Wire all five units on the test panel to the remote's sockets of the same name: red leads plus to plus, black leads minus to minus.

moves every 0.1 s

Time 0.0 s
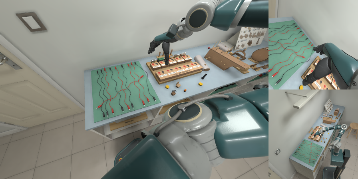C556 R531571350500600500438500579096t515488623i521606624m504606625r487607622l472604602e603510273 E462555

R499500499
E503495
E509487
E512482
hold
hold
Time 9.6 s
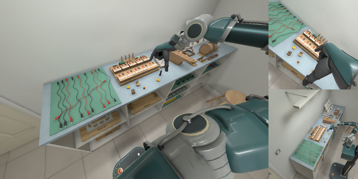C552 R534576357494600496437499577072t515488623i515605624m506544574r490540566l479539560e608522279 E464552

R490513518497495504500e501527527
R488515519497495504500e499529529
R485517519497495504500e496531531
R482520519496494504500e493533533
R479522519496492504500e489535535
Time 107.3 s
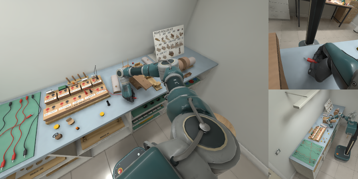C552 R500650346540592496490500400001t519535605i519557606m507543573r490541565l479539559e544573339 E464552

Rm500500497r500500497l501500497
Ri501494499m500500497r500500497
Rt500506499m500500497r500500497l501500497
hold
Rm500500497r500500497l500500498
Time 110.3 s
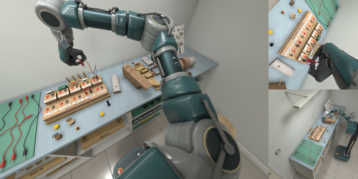C552 R430568351527583548411541479001t518535606i519556608m506544564r490542557l478542552e520531337 E464552

R457474504514513506500t501507497i501493496e461479485
R464477508514513506500t501508496m500501499r500501499
R473481513513513505500
R486486522513514505500i502492496
R496491529514514506500
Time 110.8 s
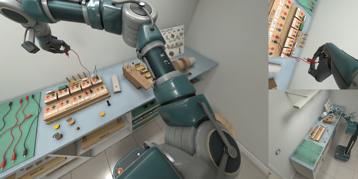C552 R416558360533573559406533512001t518535606i519556608m507545563r490543556l479542551e504523330 E464552

R508500536514513506500
R516509538513513506500
R517526533512513505500t501507497i500493496e510510507
R513541525511512504500t501506498i500494497
R506550513510510504500t501507497i501493496
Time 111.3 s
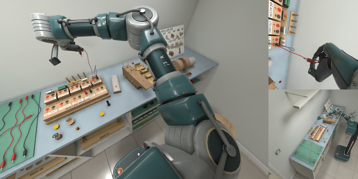C552 R423570378542563565410518540001t519535606i519556608m507545563r490543556l479542551e506527333 E464552

R502555505508508503500t501506498i501494497
R501556501507507503500t501505498i501495497e488527503
R501556500507507503500t500503499i500496498
R500556499507506503500m500499501r500499501l500499501
R500556500507506502500m500499502
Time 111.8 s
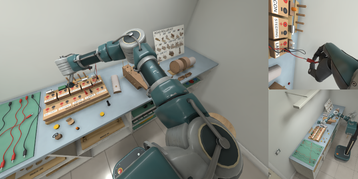C552 R424600379547557567415507553001t519535607i519556608m507545563r490543557l478541552e501542335 E464552

R500554501506507502500e482535495
R499551501506506503500
R493539504504504502500t501504498i501497498
R487527508502502501500e478523488
R483515509i501496498e478515487
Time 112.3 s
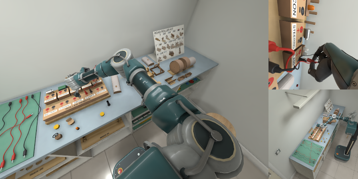C552 R420622383551554567420501560001t519535607i519557608m507544565r490542557l478541552e491558330 E464552

R484509508501500500500t500505497
R490503505t501506497i501494497m500500499r500500499
Rt501507497l500501499
Rt501505498m500501498r500501499
Rt500503499i500496498m500500499
